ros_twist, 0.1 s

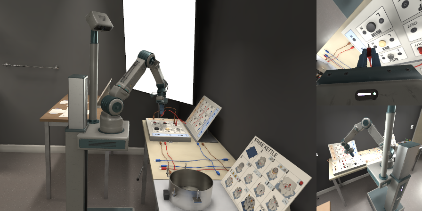R 412 320 169, 3 -36 -93, 50 81 -30, 11. Base. Camera 170 -1601 683, 11 97 -23, 99 -9 7

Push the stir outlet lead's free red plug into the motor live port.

twist: {linear: {x: -0.055, y: 0.061, z: -0.018}, angular: {x: -0.26, y: -1.04, z: -0.74}}
gripper: {position: 0.000}
cmd_vel: {linear: {x: 0.000, y: 0.000}, angular: {z: 0.00}}
